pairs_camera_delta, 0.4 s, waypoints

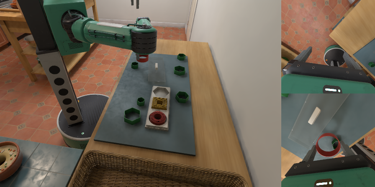R 14 -256 1113, 0 75 66, -70 47 -53, 81. L -48 -752 1412, 0 75 66, 39 61 -69, 110. Base. Camera 1448, 0 -75 -66

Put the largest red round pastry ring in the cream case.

R: position x=+22 y=+102 z=-115 rotation rx=-0.5 ry=+0.3 rz=+0.3 grip=-5 | L: position x=+0 y=+0 z=+0 | base forward=+0 left=+0 turn_left=+0.0
